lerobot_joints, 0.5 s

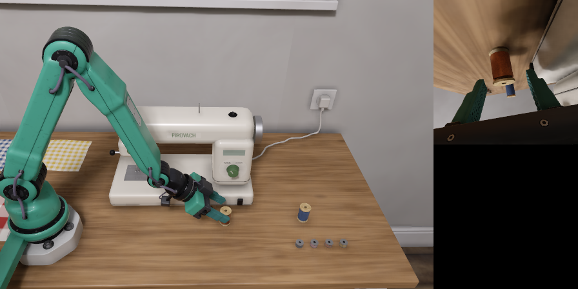R joints -6 25 137 -29 0, 464 50 55, 73 8 -67, -11 99 0, 58. Camera 407 -572 775, 4 78 -62, 100 -3 3
{"j1.pos": -6.2, "j2.pos": 24.8, "j3.pos": 136.6, "j4.pos": -29.0, "j5.pos": 0.0, "grip.pos": 52}

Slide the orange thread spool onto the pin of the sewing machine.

{"j1.pos": -5.7, "j2.pos": 33.0, "j3.pos": 135.0, "j4.pos": -39.0, "j5.pos": -0.2, "grip.pos": 52}
